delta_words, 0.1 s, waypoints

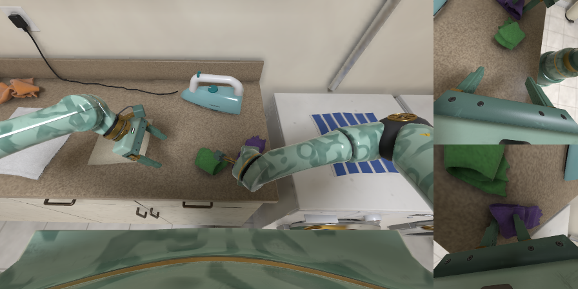R 94 534 256, 7 87 49, 13 -50 86, 33. L -177 463 268, 57 82 0, -1 1 -100, 89. Base. Head 0 58. Camera 1460, 0 85 53, 100 0 0

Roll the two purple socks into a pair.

R down 1 tipnear 1 close 6 L right 0 tipleft 1 B500499500 E498500
